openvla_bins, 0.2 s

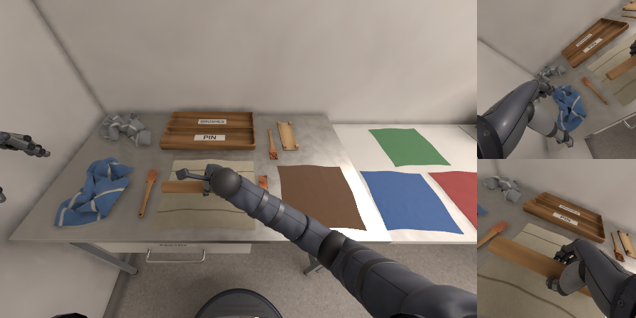R -112 95 641, -34 62 71, -1 -75 66, 35, tips 15 20 124, 20 70 125, 4 69 125, -12 68 122, -28 87 110. L -453 29 386, 0 66 75, 0 75 -66, 96, tips 15 12 123, 21 -106 124, 4 -106 125, -13 -107 122, -28 -104 102. Base. Head 0 49. Camera 1477, 0 -66 -75

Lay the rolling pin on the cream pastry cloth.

126 137 139 126 130 131 52 128 128 128 128 128 128 128 128 128 128 128 128 128 128 128 128 128 128 128 128 128 255 128 128 128 128 128 128 128 128 128 128 128 128 128 128 128 128 128 128 128 128
